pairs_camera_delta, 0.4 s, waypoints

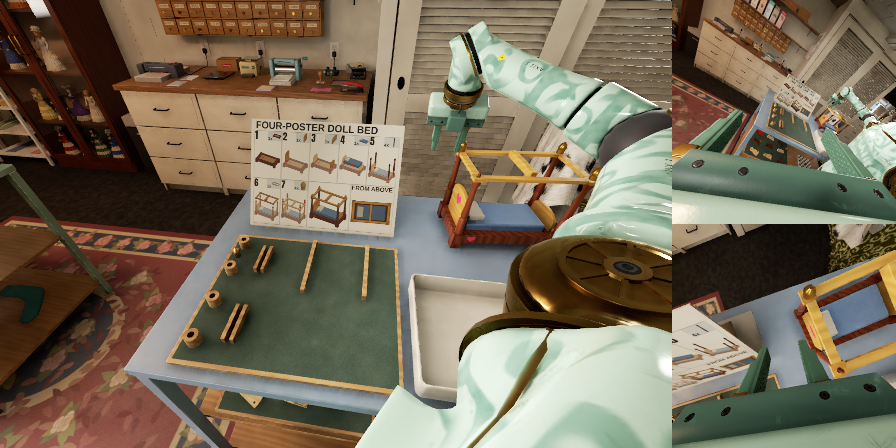R 259 -186 666, 10 52 85, 97 14 -20, 40. L -479 263 -39, 21 -52 83, 92 -18 -34, 110. Base. Head -48 40. Camera 545, 0 -77 -64

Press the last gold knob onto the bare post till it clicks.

R: position x=-115 y=+87 z=-35 rotation rx=+0.0 ry=-4.5 rz=-2.8 | L: position x=+0 y=+0 z=+0 | base forward=+0 left=+0 turn_left=+0.0
